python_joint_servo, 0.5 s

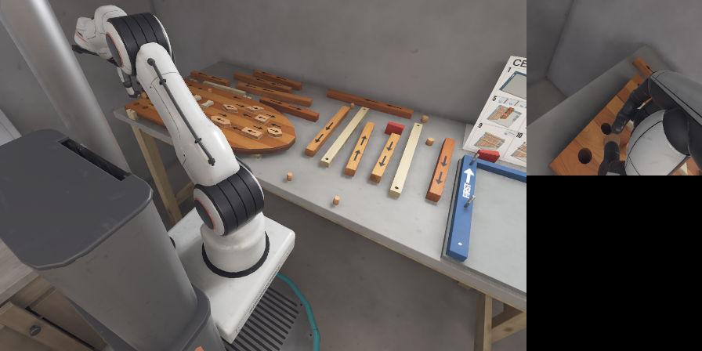R joints -75 41 63 -57 70 55, 363 707 928, 1 1 -100, 97 26 1, 5, tips 24 46 155, 26 83 157, 9 64 90, -14 61 80, -31 59 73. Torso joints 421. Base. Camera -196 -256 1409, 60 41 -69, 55 -83 -1
arm.servo_j([-1.304, 0.720, 1.099, -0.991, 1.230, 0.959])
arm.gripper.move(0.005)
arm.move_thumb(0.024, 0.046, 0.155)
arm.move_index(0.026, 0.083, 0.157)
arm.move_middle(0.009, 0.064, 0.090)
arm.move_ring(-0.014, 0.061, 0.080)
arm.move_little(-0.031, 0.059, 0.073)
torso.move(0.421)
base.move(0.000, 0.000, 0.000)

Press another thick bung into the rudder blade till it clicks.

arm.servo_j([-1.307, 0.723, 1.119, -0.993, 1.214, 0.982])
arm.gripper.move(0.000)
arm.move_thumb(0.025, 0.051, 0.153)
arm.move_index(0.027, 0.078, 0.155)
arm.move_little(-0.030, 0.059, 0.073)
